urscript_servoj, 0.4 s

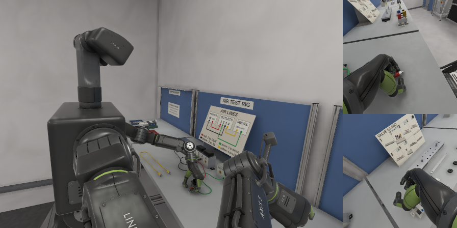R joints 15 84 -12 133 46 -67 132, 466 -355 225, 58 50 -65, 49 -85 -22, 12, tips 17 28 106, 17 66 108, 6 44 74, -10 40 66, -21 39 59. L joints 54 32 -68 72 106 -70 -41, 447 70 2, -43 -11 -90, -26 97 0, 11, tips 17 -28 106, 18 -65 107, 6 -44 74, -10 -40 66, -21 -39 60. Torso joints 471. Base. Camera 15 -596 535, 43 89 -18, 90 -43 4
servoj([0.2579, 1.4671, -0.2138, 2.3164, 0.7994, -1.1689, 2.3077]) # right
rq_move(223) # right
set_thumb([0.017, 0.028, 0.106]) # right
set_index([0.017, 0.066, 0.108]) # right
set_middle([0.006, 0.044, 0.074]) # right
set_ring([-0.010, 0.040, 0.066]) # right
set_little([-0.021, 0.039, 0.059]) # right
servoj([0.9492, 0.5538, -1.1792, 1.2582, 1.8473, -1.2203, -0.7201]) # left
rq_move(225) # left
set_thumb([0.017, -0.028, 0.106]) # left
set_index([0.018, -0.065, 0.107]) # left
set_middle([0.006, -0.044, 0.074]) # left
set_ring([-0.010, -0.040, 0.066]) # left
set_little([-0.021, -0.039, 0.060]) # left
set_torso([0.471])
set_base([0.000, 0.000, 0.0000])

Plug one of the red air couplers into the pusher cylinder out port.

servoj([0.2613, 1.4624, -0.2144, 2.3147, 0.8009, -1.1715, 2.3016]) # right
rq_move(222) # right
set_middle([0.007, 0.043, 0.074]) # right
set_ring([-0.010, 0.041, 0.066]) # right
servoj([0.9439, 0.5758, -1.1863, 1.3100, 1.8080, -1.1801, -0.6960]) # left
rq_move(222) # left
set_index([0.017, -0.068, 0.109]) # left
set_middle([0.006, -0.043, 0.075]) # left
set_ring([-0.010, -0.041, 0.067]) # left
set_little([-0.021, -0.040, 0.059]) # left
